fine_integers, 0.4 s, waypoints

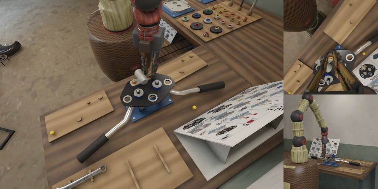R 431 -14 988, 0 0 -100, 69 72 0, 18. Camera 807 -197 1422, -54 20 -82, 43 90 -7
43106,-1406,98842,-11713,-29118,42,1805

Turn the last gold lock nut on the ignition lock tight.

43104,-1478,98836,-10169,-29641,89,806
